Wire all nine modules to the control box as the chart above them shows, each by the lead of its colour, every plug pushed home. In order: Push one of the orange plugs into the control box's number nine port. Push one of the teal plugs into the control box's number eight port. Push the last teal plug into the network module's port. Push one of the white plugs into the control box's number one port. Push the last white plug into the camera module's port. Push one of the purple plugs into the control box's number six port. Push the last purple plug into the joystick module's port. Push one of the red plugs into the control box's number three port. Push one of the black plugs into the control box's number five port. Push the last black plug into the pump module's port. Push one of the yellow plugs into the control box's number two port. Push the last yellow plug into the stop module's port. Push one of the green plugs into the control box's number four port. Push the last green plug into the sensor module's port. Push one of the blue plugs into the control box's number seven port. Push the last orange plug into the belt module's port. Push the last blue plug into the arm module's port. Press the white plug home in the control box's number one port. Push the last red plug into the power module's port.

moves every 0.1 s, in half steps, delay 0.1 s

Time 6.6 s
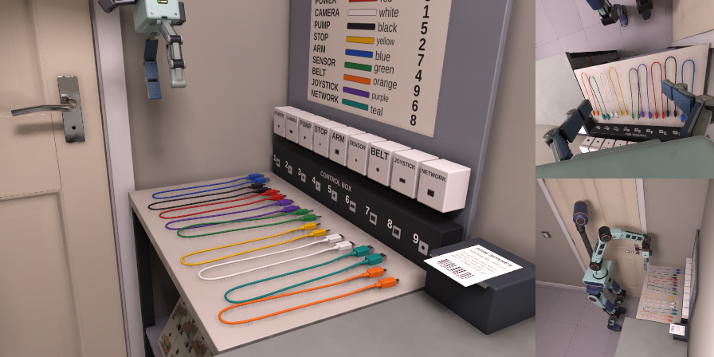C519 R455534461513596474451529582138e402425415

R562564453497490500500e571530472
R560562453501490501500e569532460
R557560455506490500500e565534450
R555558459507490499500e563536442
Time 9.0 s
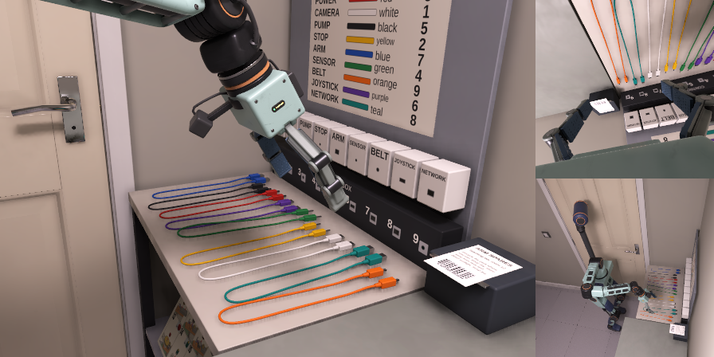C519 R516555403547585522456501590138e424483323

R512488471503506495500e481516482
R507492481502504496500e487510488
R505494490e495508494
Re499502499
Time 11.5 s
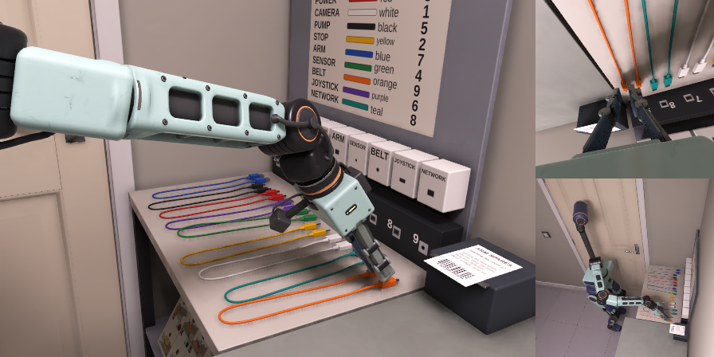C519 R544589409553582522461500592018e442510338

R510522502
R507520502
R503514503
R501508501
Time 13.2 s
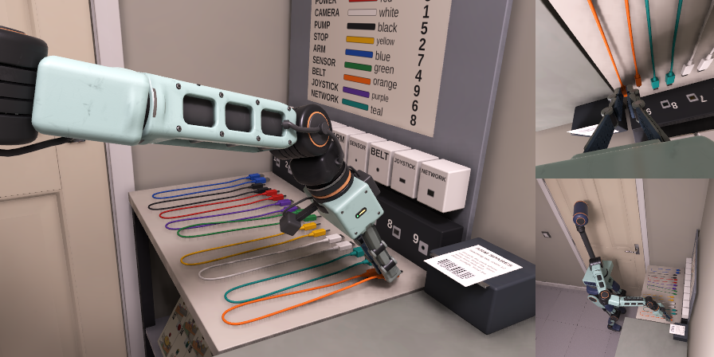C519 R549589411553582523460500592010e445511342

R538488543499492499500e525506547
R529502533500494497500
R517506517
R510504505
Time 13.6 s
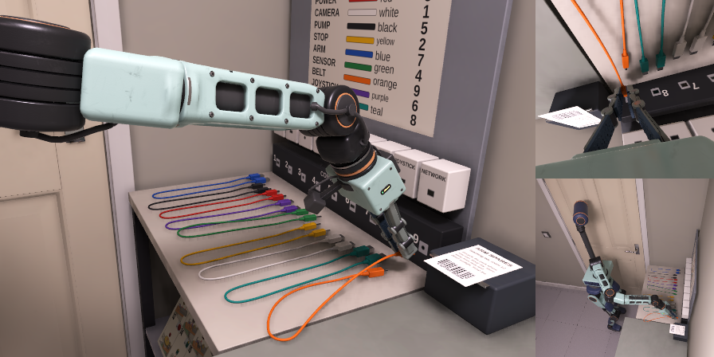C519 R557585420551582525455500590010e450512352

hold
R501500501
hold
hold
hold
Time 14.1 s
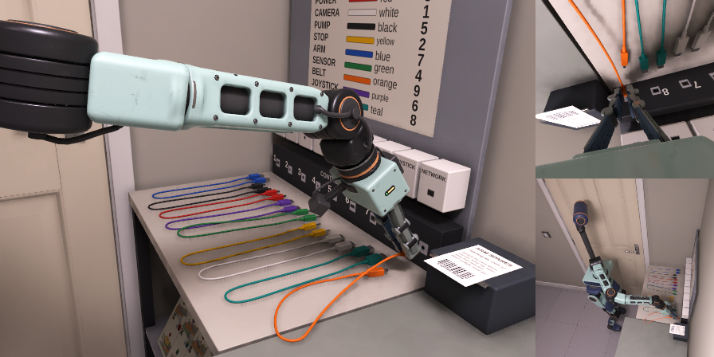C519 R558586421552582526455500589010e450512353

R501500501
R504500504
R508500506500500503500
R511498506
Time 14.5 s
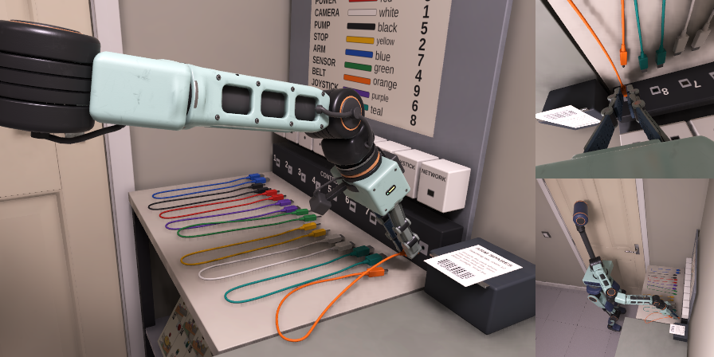C519 R558586422551582526455500589010e451513354

R514498507
R518500508
R519500510
R521500508500500497500
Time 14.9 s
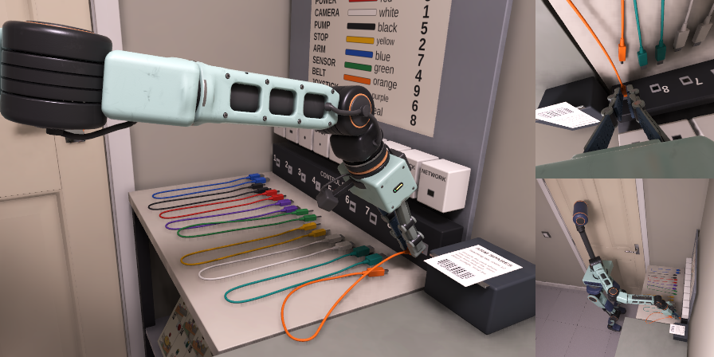C519 R561586423550583526455499589010e452513358

R517500507
hold
R504500502
R497500497
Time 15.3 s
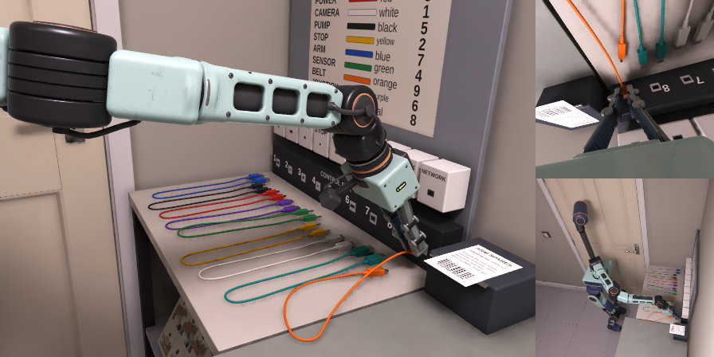C519 R561586423550583526455499589010e453513359

R495500497
hold
hold
R496498498500500500514
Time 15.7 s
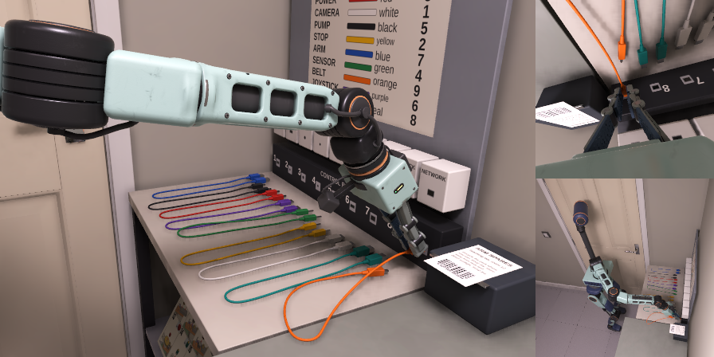C519 R561586423551582526455500589010e452512357

R496498498500500500507
hold
hold
hold
hold
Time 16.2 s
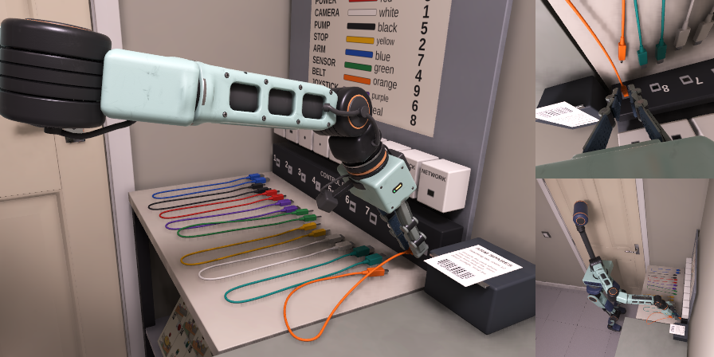C519 R561586423551582526455500589018e452512357

R495492497
R485482495500500500503
R467478502e488486471
R450482512500498500500e488486468
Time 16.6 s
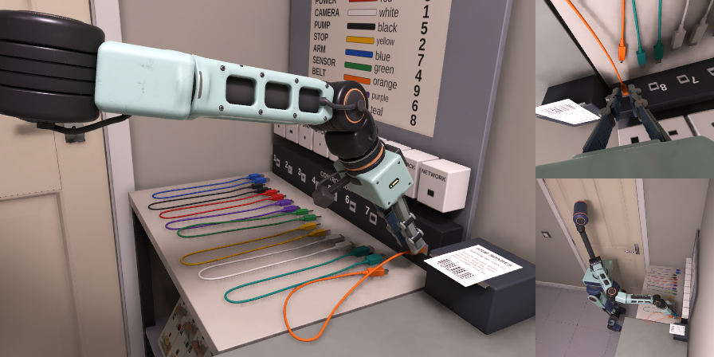C519 R558583422551582526455500589020e451511355

R433494530e486486469
R425508542501498501500e487492477
R432520547500496503500
R445528541
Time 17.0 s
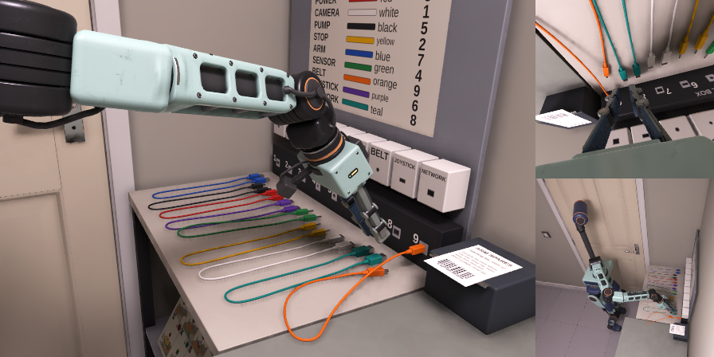C519 R546582428551582527454500589021e448508348

R468526531
R490520516
R501512507
hold
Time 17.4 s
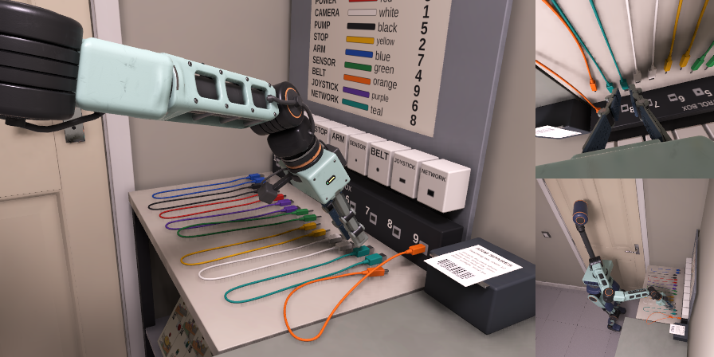C519 R538588434550582527453500588021e449509349

hold
R500500500
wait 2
R504506502501498499500
R508514503
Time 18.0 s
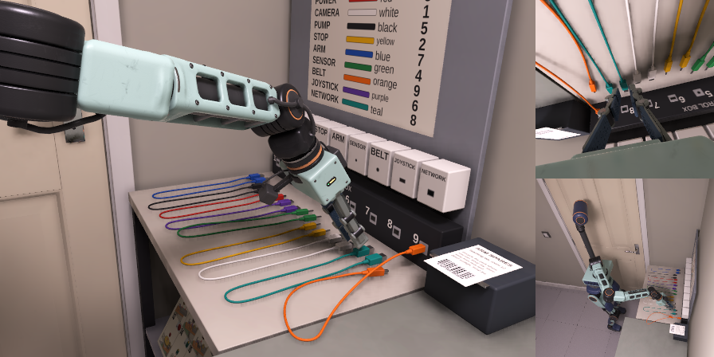C519 R538588435550582527453500588021e449509349

R510522505501496499500
R510524505
R507522502
R504516502
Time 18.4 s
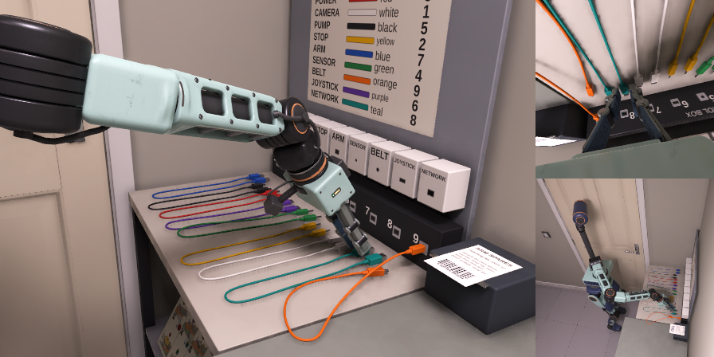C519 R540593436550582529451499587021e449512351

hold
hold
hold
R500500500500500500479
hold
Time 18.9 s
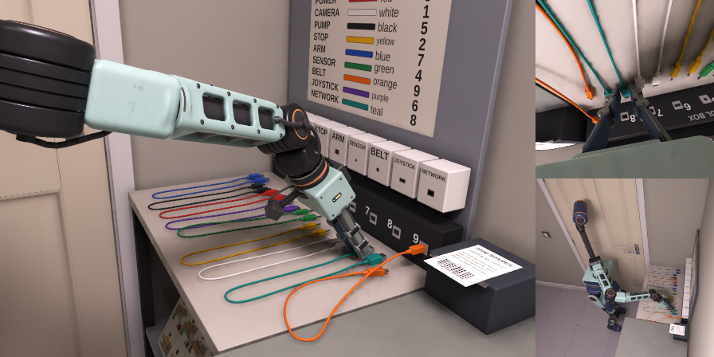C519 R541594436550581529451499587021e450513352

hold
hold
hold
hold
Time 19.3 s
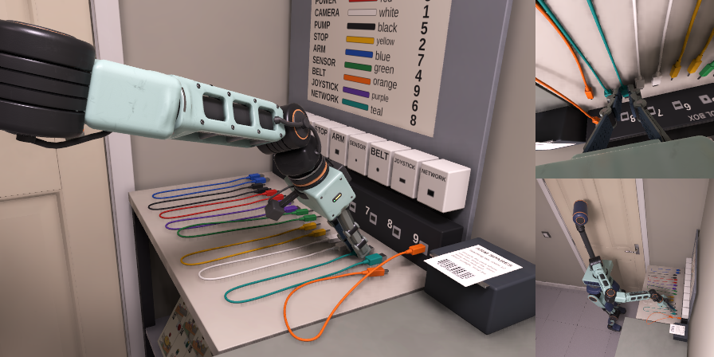C519 R541594436550581529451499587015e450513352

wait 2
R500490500
R503478500
R511462498499502501500e503482503
R520454496e504482504
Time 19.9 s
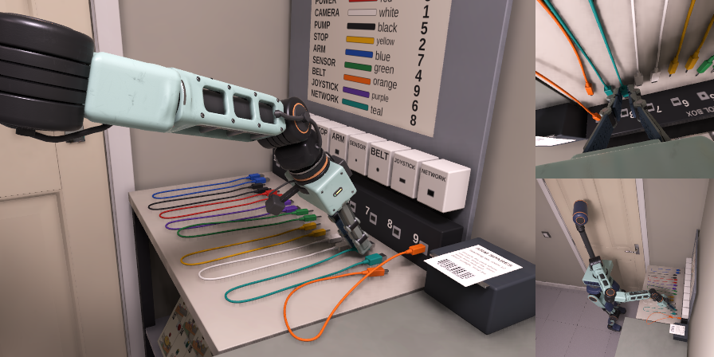C519 R541591436550582529451499587014e450511351

R530466495500504500500
R539484495500506500500
R533498501
R518504503499502499500
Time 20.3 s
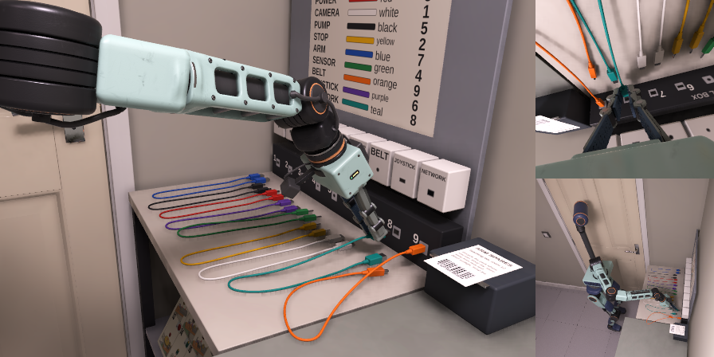C519 R548585435550582527454499589014e451509354

R508504503
R506502500
hold
hold
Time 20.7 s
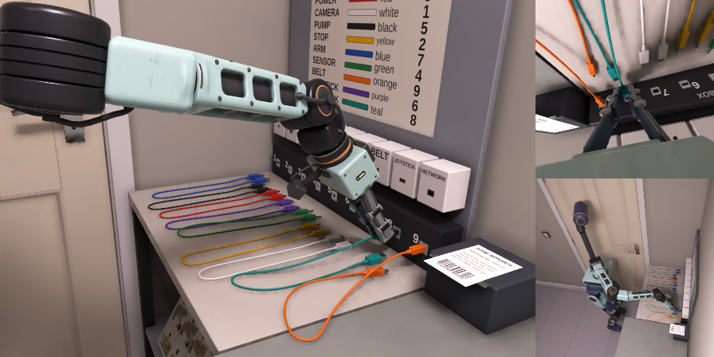C519 R550586435551582526454500589014e452509357

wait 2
R500500503
R501500504
R505502506
R508502506
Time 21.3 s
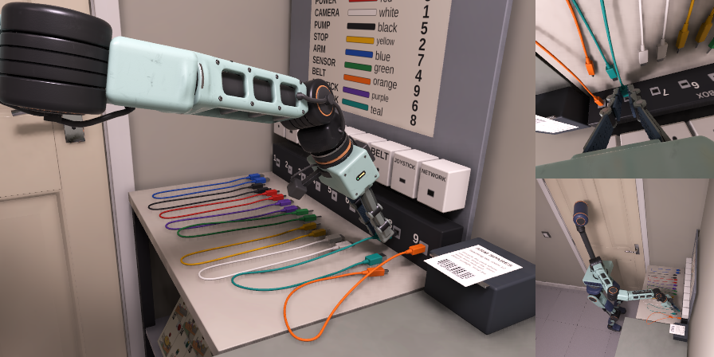C519 R550586436551582526454500589014e453509357

R511500506501502499500
R514498507
R515500508500500500500
R516500510
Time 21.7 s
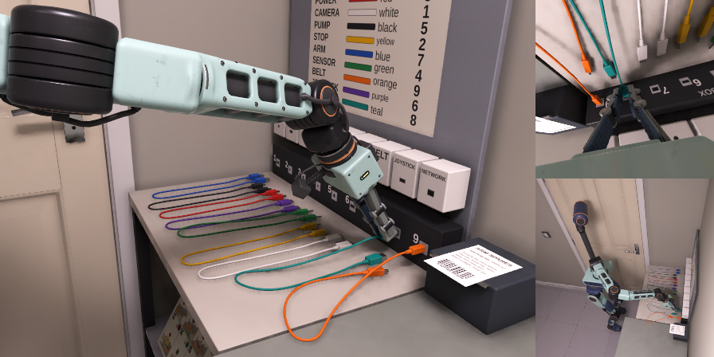C519 R552586437551582526455500589014e453510359

R516500510
R518500508
R514500507
R510500505
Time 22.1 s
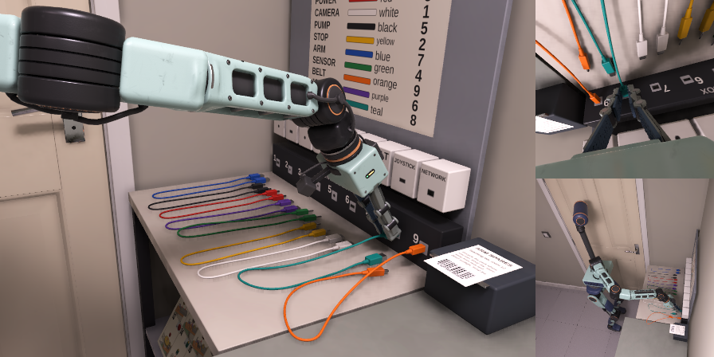C519 R554586438550582526455500589014e454510362

R503500503
R496500498
R495500497
hold
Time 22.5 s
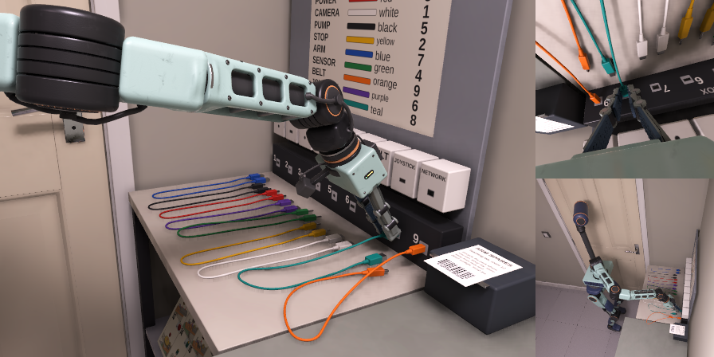C519 R554586438552582526455500589014e454510361

hold
R496500498501500501514
R496500498501500501507
hold
hold
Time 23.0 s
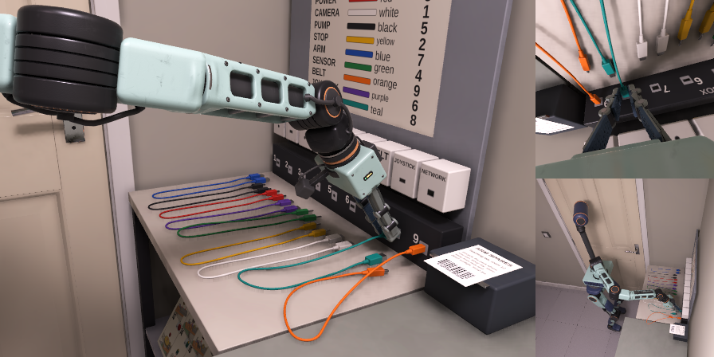C519 R553586438551582527455499589022e454510361

hold
hold
R492490497
R484480490500500500478e493488480
R470470475500498500500e484482458
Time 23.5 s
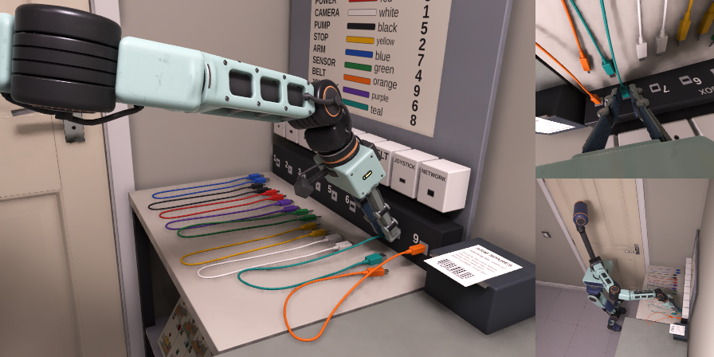C519 R552585437551582527455499589022e453509360

R454468460500496500500e474480437
R444474446500492500500
R446486441500490500500
R466514455
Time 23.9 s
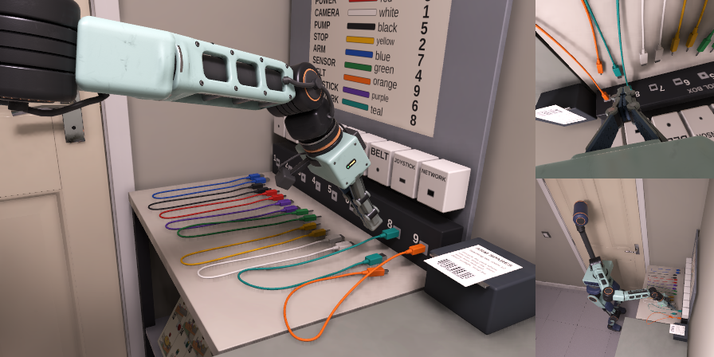C519 R543579429551581528452500588000e448505347

R493532480500496503500
R515550505500496503500
R526554517500498500522e517544528
R517540519
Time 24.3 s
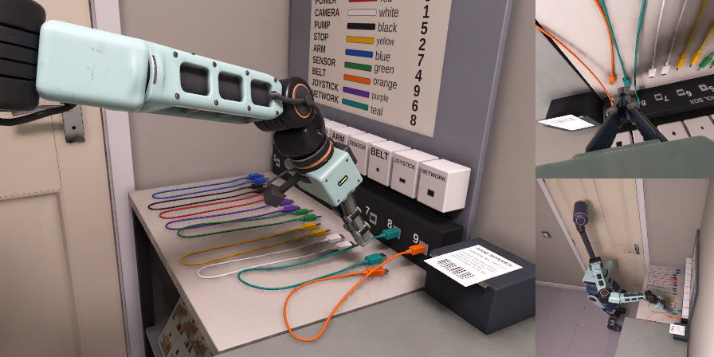C519 R541585424549582530449499586000e445507343

R508522512
R502506506
R501504504
R500502503
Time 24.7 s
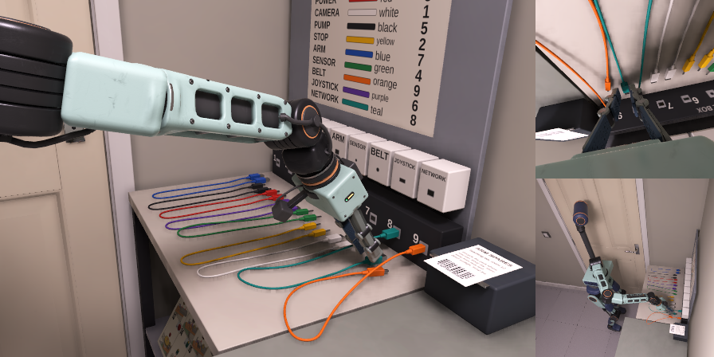C519 R543590427549582530449499586022e447511346

hold
hold
R504506504500504500500
R508512509499506501500
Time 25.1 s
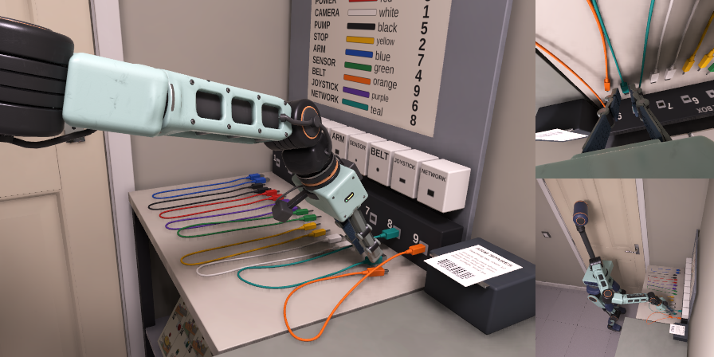C519 R543591427550581530449499586022e447512347

R509518510
R507518505
R503512500
hold
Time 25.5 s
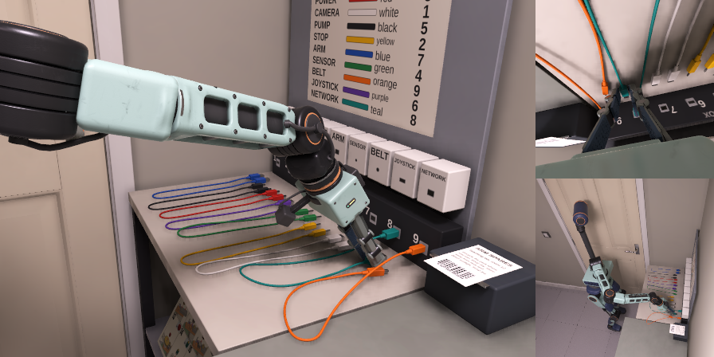C519 R545594429550582528451500587022e449513350

R500502503500500500490
R500502500500500500478
R500502500
hold
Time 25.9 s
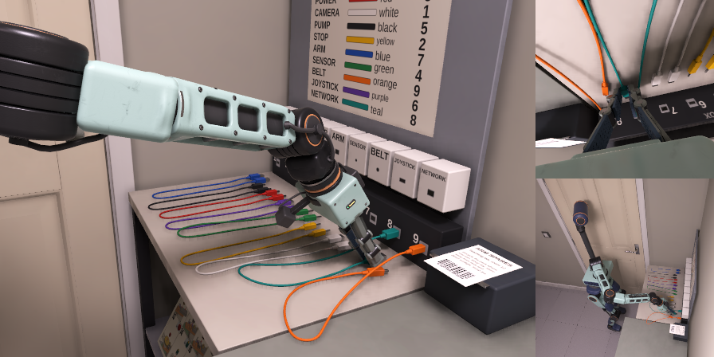C519 R545594429550582528451500587015e449513350

hold
hold
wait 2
R499492499
R496486493
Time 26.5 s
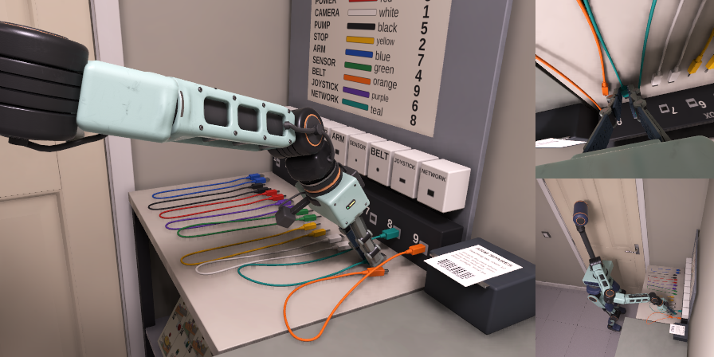C519 R545594429550582528451500587015e449513350

R498478483
R503476473
R496466466e485486471
R486460467
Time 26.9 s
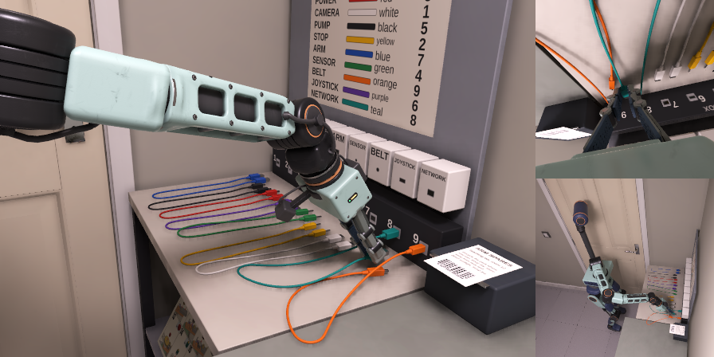C519 R545589424550582528451500587015e447510347

R482460473
R484466485500500500500
R490482495
R496494498
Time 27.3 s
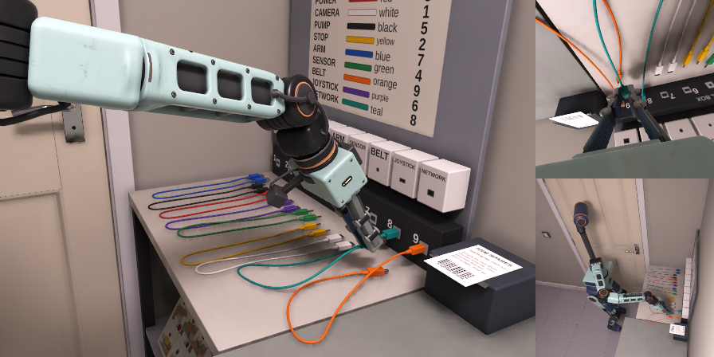C519 R541582419550582528451500587015e444505341

hold
hold
hold
R510484499500502500500
R520464498
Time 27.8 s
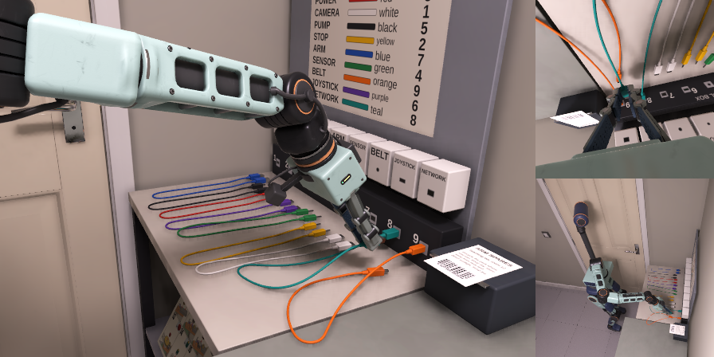C519 R541581419550582528451500587015e443505340

R534438496500504500500
R546422494500504500500e511472522
R552424499500504500500e517480531
R551444506499504499500e520484538
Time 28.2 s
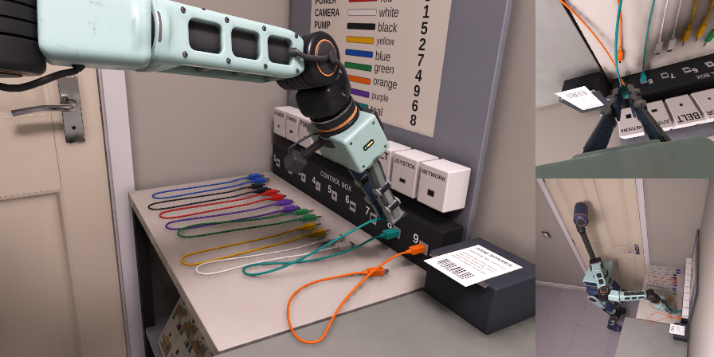C519 R549567419551582527454499589015e445499344

R540468510e519496534
R525488507e510498520
R513498502e506502510
R505498503
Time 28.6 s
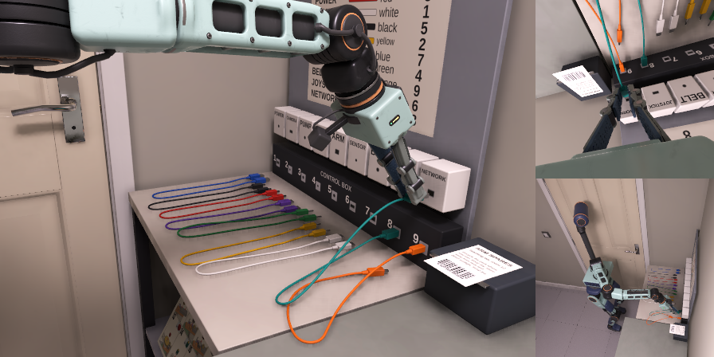C519 R557561420551582526455500589015e449498351

R501500501
hold
hold
R501500501501500501500
R503500503
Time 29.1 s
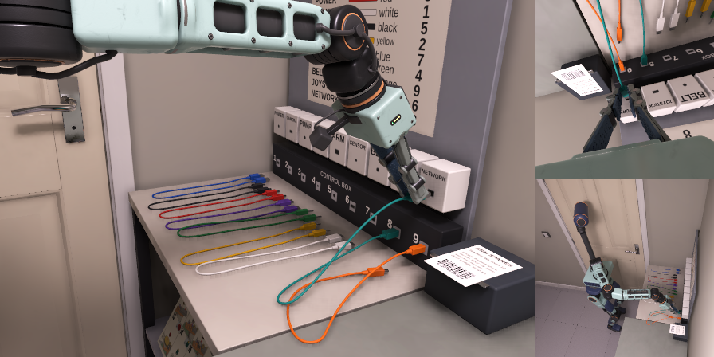C519 R557561421552582526455500589015e449498351

R507500505
R508500506
R509500508
R514500507
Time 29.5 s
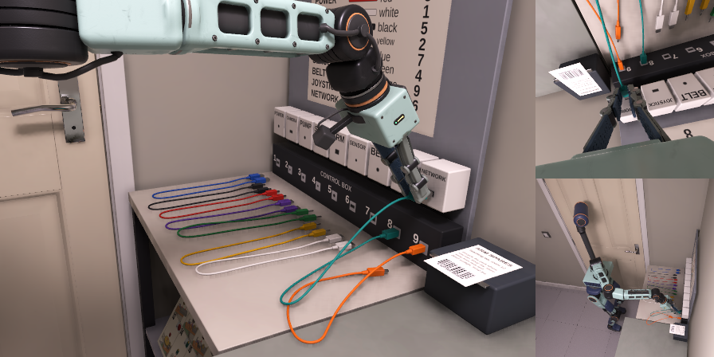C519 R558561421551582526455499589015e450499353

R517498507
R516500510
R516500510
R519500510
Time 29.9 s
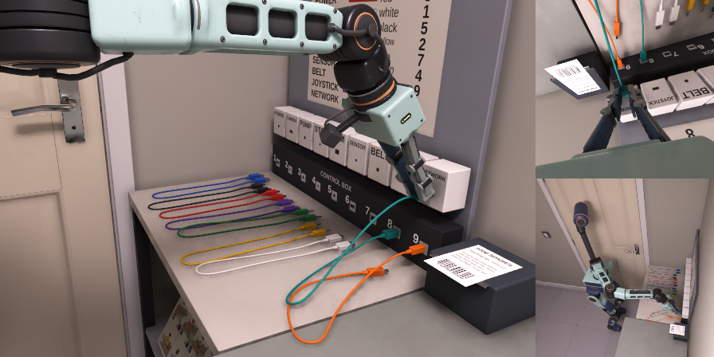C519 R560561423550583526455499589015e452499356

R515500508
hold
R504500502
R496500498
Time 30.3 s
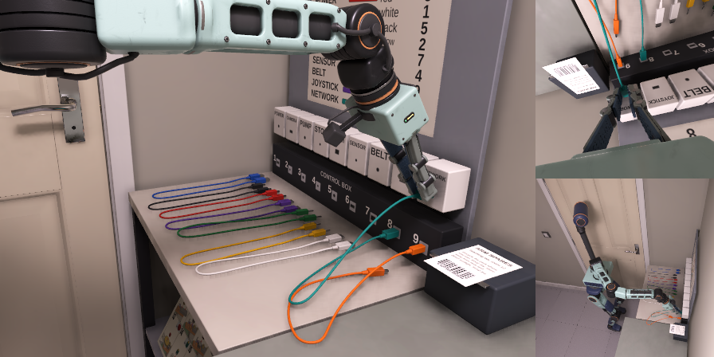C519 R561561423550583526455499589014e452499358

R495500497
hold
hold
R496498498500500500514
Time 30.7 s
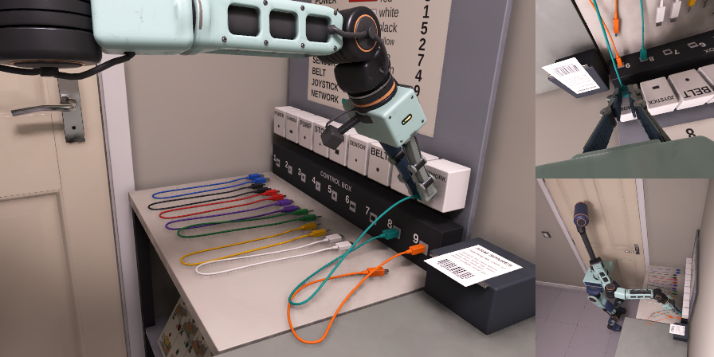C519 R561561423551582526455500589015e452499356

R496498498500500500507
hold
hold
hold
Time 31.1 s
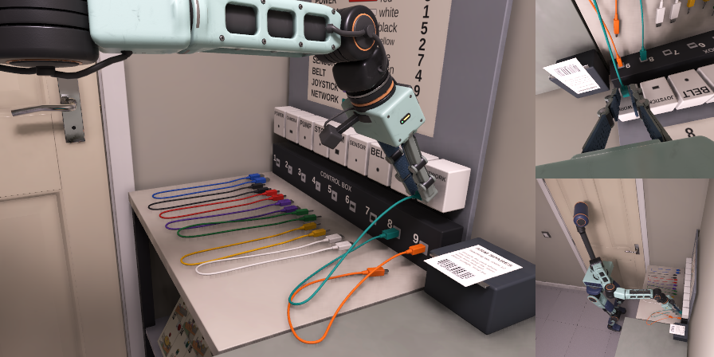C519 R561561423552582526455500589022e451499355

hold
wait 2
R493492498
R482482492
R463474482e480480462
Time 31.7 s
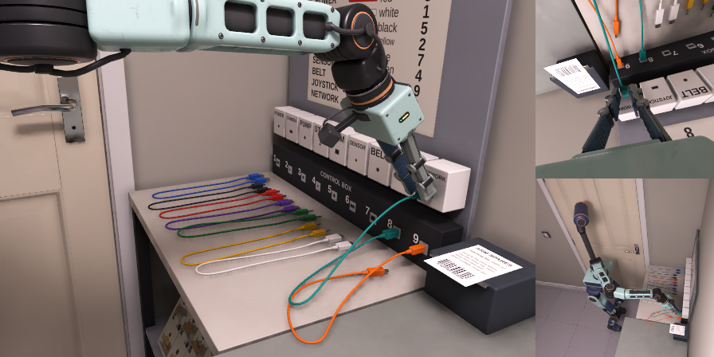C519 R560560423551582526455500589022e451498355

R446476475e468478446
R434492486501500501500e466480447
R433514506e473488460
R441540533e492504485
